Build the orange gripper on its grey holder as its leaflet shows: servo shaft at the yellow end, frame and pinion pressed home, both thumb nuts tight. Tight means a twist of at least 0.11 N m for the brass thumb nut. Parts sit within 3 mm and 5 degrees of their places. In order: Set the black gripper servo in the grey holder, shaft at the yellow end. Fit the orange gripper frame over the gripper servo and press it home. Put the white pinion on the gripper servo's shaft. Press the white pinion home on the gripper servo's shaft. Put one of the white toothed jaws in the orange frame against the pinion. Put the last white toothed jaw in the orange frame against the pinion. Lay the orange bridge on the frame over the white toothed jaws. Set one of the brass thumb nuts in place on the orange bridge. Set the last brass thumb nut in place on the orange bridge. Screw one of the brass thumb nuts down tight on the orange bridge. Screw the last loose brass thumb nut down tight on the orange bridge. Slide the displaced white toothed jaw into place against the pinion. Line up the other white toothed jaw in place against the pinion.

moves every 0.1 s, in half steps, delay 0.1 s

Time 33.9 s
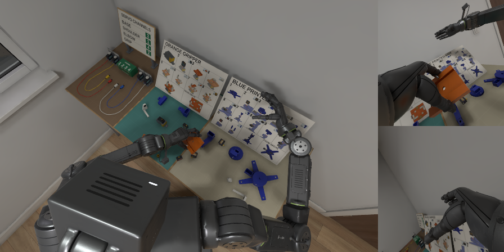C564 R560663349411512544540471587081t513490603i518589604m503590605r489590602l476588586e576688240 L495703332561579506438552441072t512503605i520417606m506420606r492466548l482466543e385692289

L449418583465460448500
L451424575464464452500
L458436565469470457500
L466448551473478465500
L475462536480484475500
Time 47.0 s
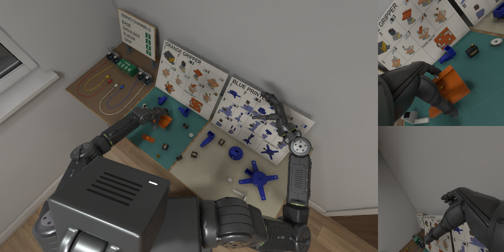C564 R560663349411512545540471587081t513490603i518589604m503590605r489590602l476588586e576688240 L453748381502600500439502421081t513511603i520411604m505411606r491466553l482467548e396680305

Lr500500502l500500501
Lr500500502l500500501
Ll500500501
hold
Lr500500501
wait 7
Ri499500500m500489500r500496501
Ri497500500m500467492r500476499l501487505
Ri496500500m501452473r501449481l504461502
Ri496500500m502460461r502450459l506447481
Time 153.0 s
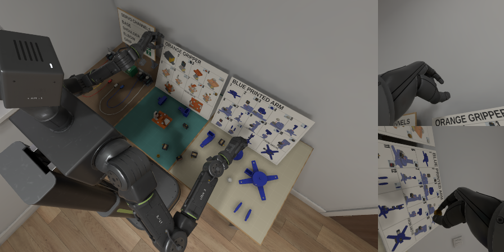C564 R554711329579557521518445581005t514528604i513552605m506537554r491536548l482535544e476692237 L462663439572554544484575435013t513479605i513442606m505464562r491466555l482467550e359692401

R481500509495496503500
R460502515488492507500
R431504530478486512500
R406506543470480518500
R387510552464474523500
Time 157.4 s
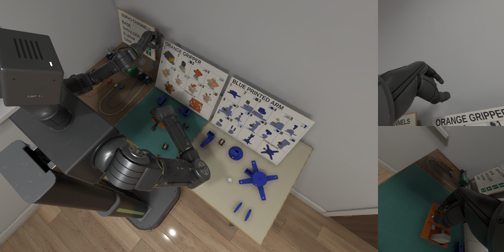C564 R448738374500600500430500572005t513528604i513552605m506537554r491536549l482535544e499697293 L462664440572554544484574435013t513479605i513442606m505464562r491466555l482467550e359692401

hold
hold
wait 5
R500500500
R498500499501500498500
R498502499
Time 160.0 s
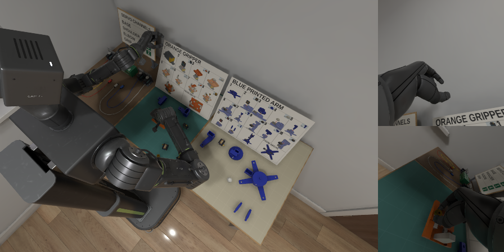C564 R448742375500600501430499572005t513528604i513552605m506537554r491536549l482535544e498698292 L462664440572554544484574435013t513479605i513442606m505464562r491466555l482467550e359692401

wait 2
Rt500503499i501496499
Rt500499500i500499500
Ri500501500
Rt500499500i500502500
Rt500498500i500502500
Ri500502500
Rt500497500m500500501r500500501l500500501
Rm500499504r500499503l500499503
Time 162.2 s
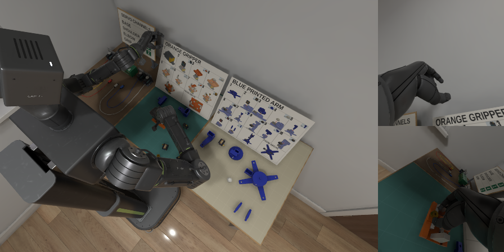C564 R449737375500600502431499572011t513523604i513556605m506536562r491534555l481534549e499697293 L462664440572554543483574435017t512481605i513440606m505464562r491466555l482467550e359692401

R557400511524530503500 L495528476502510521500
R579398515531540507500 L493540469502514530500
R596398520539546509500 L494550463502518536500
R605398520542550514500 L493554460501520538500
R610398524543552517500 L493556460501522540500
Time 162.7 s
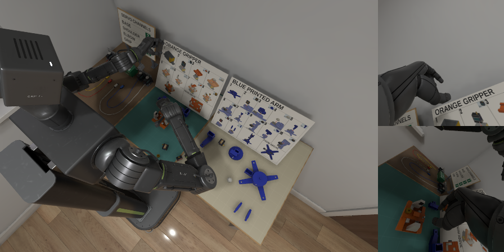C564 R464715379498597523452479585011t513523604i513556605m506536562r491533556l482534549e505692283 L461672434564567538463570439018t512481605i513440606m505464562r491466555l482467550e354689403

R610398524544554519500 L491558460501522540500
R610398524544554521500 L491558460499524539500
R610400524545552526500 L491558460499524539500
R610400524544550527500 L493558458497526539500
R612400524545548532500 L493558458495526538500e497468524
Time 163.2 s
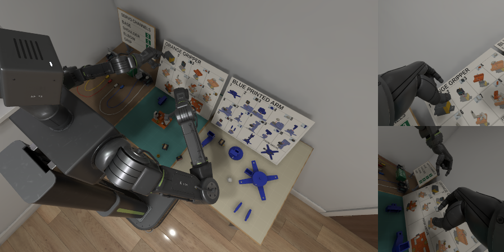C564 R483696385496588548486452587011t513523604i513556605m506536562r491533556l482534549e505691276 L459684427551581530439558445018t512481605i513440606m505464562r491466555l482467550e351684406

R612400524544546534500 L493558458493526538500
R612400524543544538500 L493558460494528536500
R610402524545542540500 L493558460492528535500
R608404523542540541500 L492562450494534536500
R602410522540536541500 L489566430496542536500
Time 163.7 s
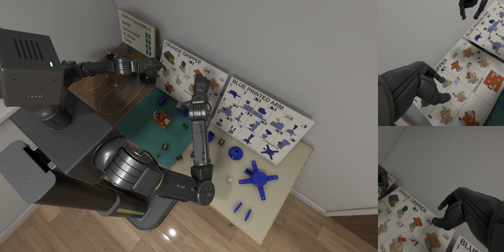C564 R505676392494569572524431568011t513523604i513556605m506536562r491533556l482534549e502695276 L458696419533593518418538457018t512481605i513440606m505464562r491466555l482467550e350679410

R584426518534528535500 L488566407498554535500
R557450511524520524500 L486562383502562530500
R532472505 L486558369503570524500
L485554360505572520500
L484552356505574518500
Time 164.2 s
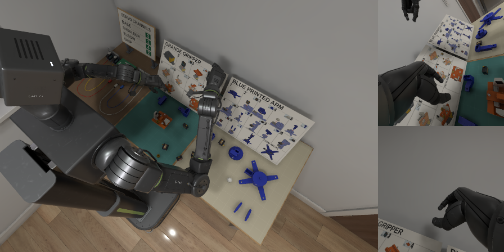C564 R518664395494554584547428550011t513523604i513556605m506536562r491533556l482534549e497699285 L456709399518598509402518492018t512481605i513440606m505464562r491466555l482467550e352678411

L484552354504574516500
L486550354504574516500
L486552356502574515500
L486550356500576515500e571518494
L484552354500576513500e580518490
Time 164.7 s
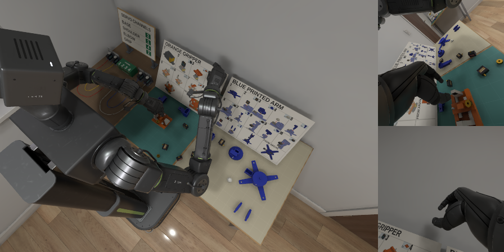C564 R518664395494554584548427550011t513523604i513556605m506536562r491533556l482534549e497699286 L453720370510599506409507541018t512481605i513440606m505464562r491466555l482467550e360681411

L484550354499576512500
L484552354499574512500
L485554360497572512500
L488560371497566512500
L488570399496552507500
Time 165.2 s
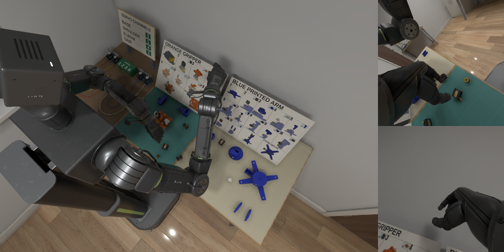C564 R518664395495554584548427550011t513523604i513556605m506536562r491533556l482534549e497699286 L451731342503600502440500580018t512481605i513440606m505464562r491466555l482467550e377686407

L492578433496534505500
L494574463498518501500
L496560484
L496540493
L496522499
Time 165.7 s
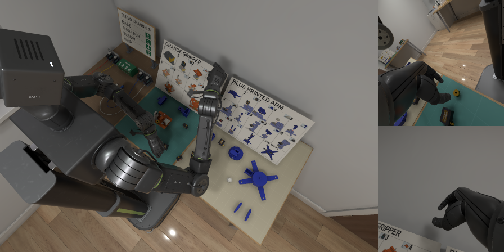C564 R518664395494554584548427550011t513523604i513556605m506536562r491533556l482534549e497699286 L450745331500600500457500590018t512481605i513440606m505464562r491466555l482467550e386691400

hold
hold
R496498499
L498500499
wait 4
R496498499 L501498498
hold
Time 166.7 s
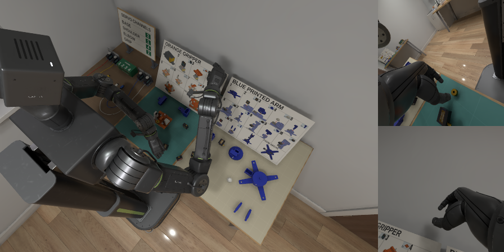C564 R518664395494554584548427550011t513523604i513556605m506536562r491533556l482534549e497699286 L450747331500600500457500590018t512481605i513440606m505464562r491466555l482467550e385692400

hold
L498500499
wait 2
L494516500
L491534502
L491548502
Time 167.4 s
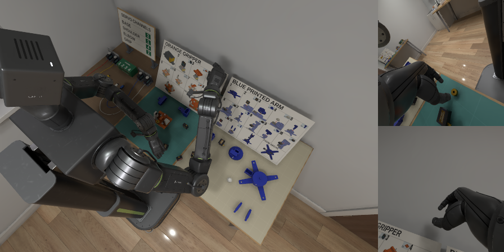C564 R518664395494554584548427550011t513523604i513556605m506536562r491533556l482534549e497699286 L450749331500600500457500590018t512481605i513440606m505464562r491466555l482467550e385693399

L492552500
L494546498
L496538499
L498524499
hold
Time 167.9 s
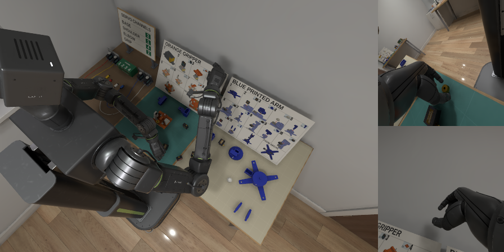C564 R518664395494554584548427550011t513523604i513556605m506536562r491533556l482534549e497699286 L449757331500600500457500590018t512481605i513440606m505464562r491466555l482467550e384695397

hold
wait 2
Lt500492500i500507500
hold
Li500508499
Lt500494499i501508499
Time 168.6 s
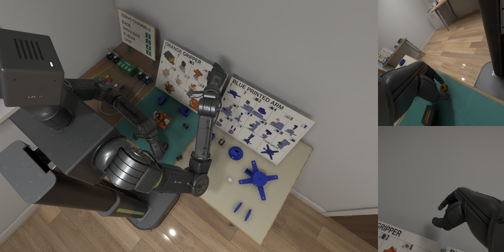C564 R518664395494554584548427550011t513523604i513556605m506536562r491533556l482534549e497699286 L449758331500600500457500590010t513476605i513444606m505464562r491466555l482467550e384695396

Lt500494500i501507500
Lt500496499i500503499
Lt501491497i501507497m500500498r500500498l501500499
L498500499502502501500i501507497m500500497l501500498
Lt501489497i501510497r500500497
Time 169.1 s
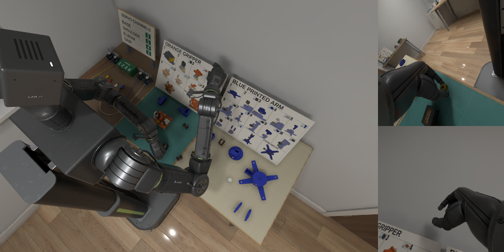C564 R518664395494554584548427550011t513523604i513556605m506536562r491533556l482534549e497699286 L449758331500600500457500590005t512474605i513448606m505463562r491466555l482467549e384695396

Lm500500497l500500498
L498500499500500500500
Lm500500497r500500498l500500498
hold
hold
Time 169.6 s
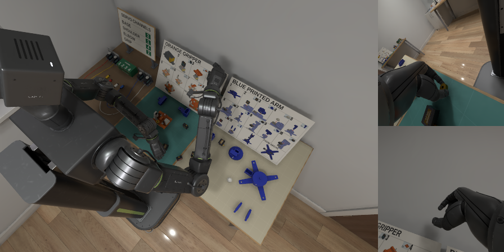C564 R518664395494554584548427550011t513523604i513556605m506536562r491533556l482534549e497699286 L449758331500600500458500591004t512473605i513448606m506463557r491466551l482467546e385695396

L498480499m500500498r500499498l501499498
L498458499
L498434499
L497418503501500498500
L501406517505502491500
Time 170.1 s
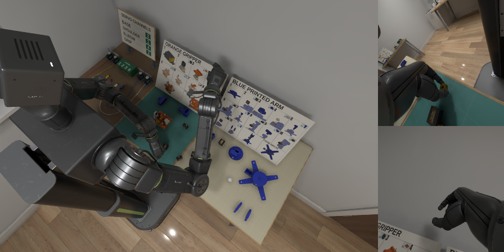C564 R518664395494554584548427550011t513523604i513556605m506536562r491533556l482534549e497699286 L449753331500600500458500591004t512473605i513448606m506463555r492466549l482466544e385694398

L504402537508504479500
L508408565515504465500
R496498501 L512420593519504449500
L516428611524506438500
L517432620525506434500
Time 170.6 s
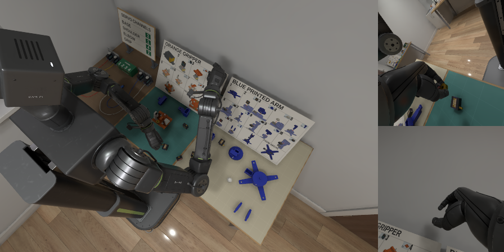C564 R518664395494554584548427549011t513523604i513556605m506536562r491533556l482534549e497699286 L451735340516598507459500591004t512473605i513448606m506463555r492466549l482466544e380687406

L518434624525506434500
L520438625523502442500
L518454622510492467500
L516470615493484496500
L513488598478476525500
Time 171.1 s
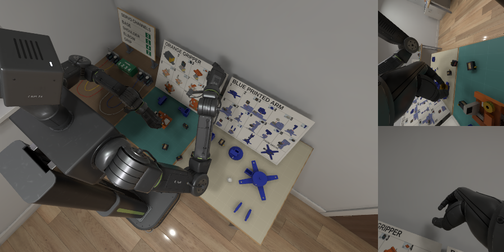C564 R518664395494554584548427550011t513523604i513556605m506536562r491533556l482534549e497699286 L455722364553583520462502592004t512473605i513448606m506463555r492466549l482466544e362675415

L510500580469470543500
L508508567465466554500
L506514558466466559500
L506526552471468558500
L503538547476470553500
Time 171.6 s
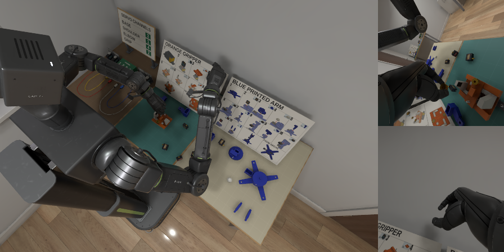C564 R518664396494554584548427550011t513523604i513556605m506536562r491533556l482534549e497699286 L457723381526596511443506582004t512473605i513448606m506463555r492466549l482466544e365666420

L503556532482478539500e543508496
L501566519
L498562506497494510500
L498548499
L496528499
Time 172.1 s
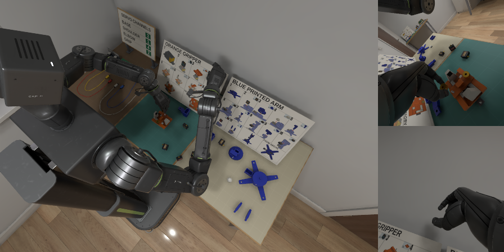C564 R518664396494554584548427550011t513523604i513556605m506536562r491533556l482534549e497699286 L456734387500600500432500573004t512473605i513448606m506463555r492466549l482466544e373668419

L498514499
hold
hold
hold
Lt502490497m500499499r500499499
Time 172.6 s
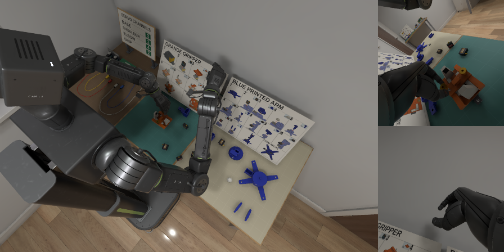C564 R518664395494554584548427550011t513523604i513556605m506536562r491533556l482534549e497699286 L456738387500600501431500573004t512473605i513448606m506463555r492466549l482466544e373670418

hold
hold
L501506498
L502512499499500498500
hold
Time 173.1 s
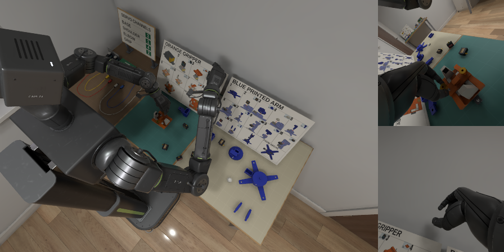C564 R518664395494554584548427550011t513523604i513556605m506536562r491533556l482534549e497699286 L457738387500600501431500573005t513472605i513448606m506462554r492465548l482466544e373670418

L501506498
L499502498501500498500
hold
hold
L498498499
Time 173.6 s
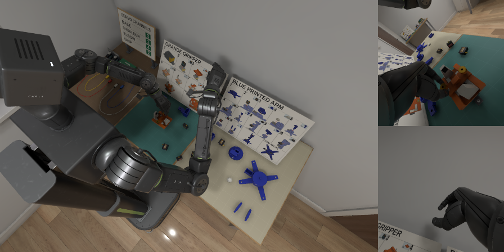C564 R518664395494554584548427550011t513523604i513556605m506536562r491533556l482534549e497699286 L457739387501600500431501573005t513472605i513448606m506462554r492465548l482466544e373671418

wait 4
L501500498
hold
L499502498
hold
L498502499
hold
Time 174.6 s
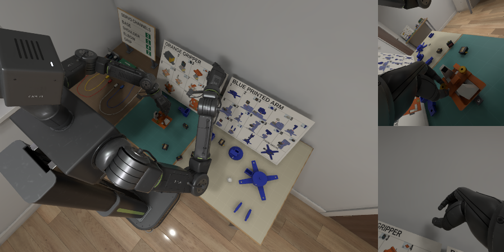C564 R518664395494554584548427550011t513523604i513556605m506536562r491533556l482534549e497699286 L457740387501600500431501573005t513472605i513448606m506462554r492465548l482466544e374671417

hold
L499502498
hold
hold
L498502499
L498506499
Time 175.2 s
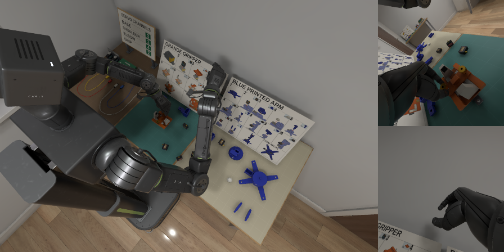C564 R518664395494554584548427550011t513523604i513556605m506536562r491533556l482534549e497699286 L457740387501600500431501573005t513472605i513448606m506462554r492465548l482466544e374671417

L498508499
L498508499
L499506498
hold
hold
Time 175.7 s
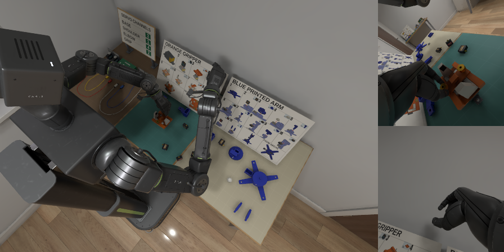C564 R518664395494554584548427550011t513523604i513556605m506536562r491533556l482534549e497699286 L457742387501600500431501573005t513472605i513448606m506462554r492465548l482466544e374672417

hold
Lt501497499i501503499m500500501r500500501l500500501
Lt500504500i500496500m500500502r500500502
Lt500504500i500495500l500501502
Lm500500502r500500502
Lt501502500i499498500m500500502l501500502
Lm500500502r500501502
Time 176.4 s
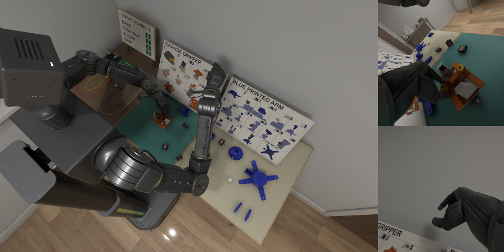C564 R518664395494554584548427550011t513523604i513556605m506536562r491533556l482534549e497699286 L457742387501600500431501573011t513477605i513443606m506462557r492465551l482467546e374672417

Lt502499500i500501500m500500502
Lt501495499i501505499l500500501
Lt500491499i501510499r500500501
Lt500488498i502512498m500500501
Lt498490498
Lt498491498i502510498
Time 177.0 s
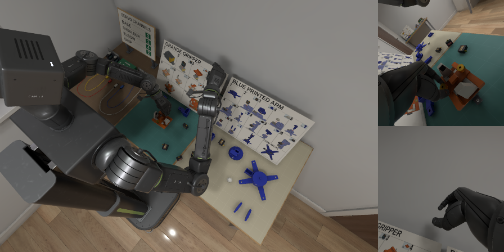C564 R518664395494554584548427550011t513523604i513556605m506536562r491533556l482534549e497699286 L457742387501600500431501573005t514473605i513448606m506462559r492466553l482466548e374672417

L498500499t497491497i502510497l500500501
Lt497490498i502510497
Lt497489498i503510497
Li503510497
Lt498488498i503510497r500500501
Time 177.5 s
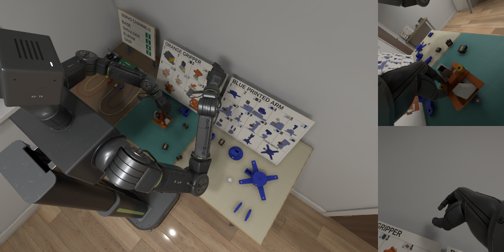C564 R518664395494554584548427550011t513523604i513556605m506536562r491533556l482534549e497699286 L457742387501600500431501573004t510472605i516449606m506462559r492466553l482466548e374672417

Lt499488498i502510497
Lt500488498i501510497m500500501
Lt496498499i502501500
Lt495501499i504498500
Lt495502499i503496500
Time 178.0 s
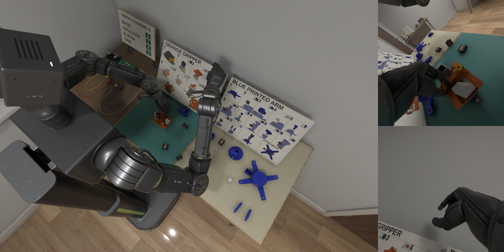C564 R518664396494554584548427550011t513523604i513556605m506536562r491533556l482534549e497699286 L457742387501600500431501573000t504470605i522452606m506462560r492466554l482466549e374672417

Lt499504500i500495500
Lt505506500i494494500
Lt511506500i490494500
Lt512504500i490496500
Lt508499500i494501500
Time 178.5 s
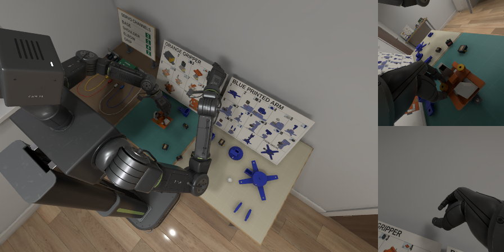C564 R518664395494554584548427550011t513523604i513556605m506536562r491533556l482534549e497699286 L457742387501600500431501573010t508476605i517444606m506462560r492466554l482466549e374672417

Lt503493499i498507499
Lt501489498i501512498
Lt498490498i501511498
hold
Li502510497
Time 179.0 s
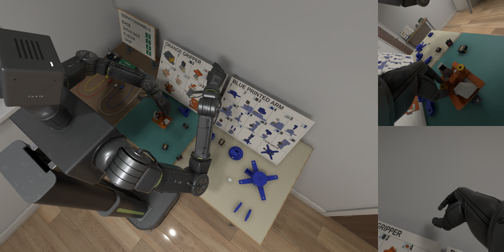C564 R518664395494554584548427550011t513523604i513556605m506536562r491533556l482534549e497699286 L457742387501600500431501573005t513472605i513448606m506462560r492466554l482466549e374672417

Lt498490498i503510497
Li504510497
Lt498489497i504510497
Lt498488497i503511497
Lt499488498i502511497
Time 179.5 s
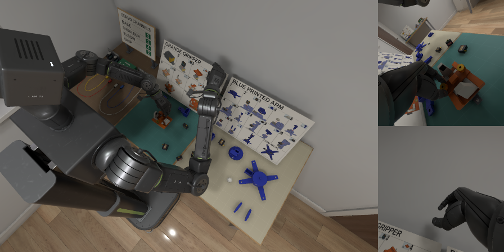C564 R518664395494554584548427550011t513523604i513556605m506536562r491533556l482534549e497699286 L457742387501600500431501573004t509472605i518449606m506462560r492466554l482466549e374672417

Lt500488498i501511497
Lt497497500i502503500
Lt496500500i503500500
Lt495502500i503498500
Lt498503499i502497499
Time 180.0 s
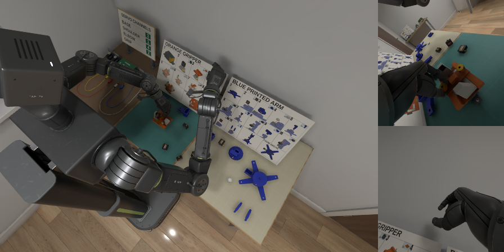C564 R518664395494554584548427550011t513523604i513556605m506536562r491533556l482534549e497699286 L457742387501600500431501573001t502470605i523451606m506462560r492466554l482466549e374672417

Lt504505500i497494500
Lt509506500i491494500
Lt512505500i489495500
Lt509501499i492499499
Lt505496499i496505499
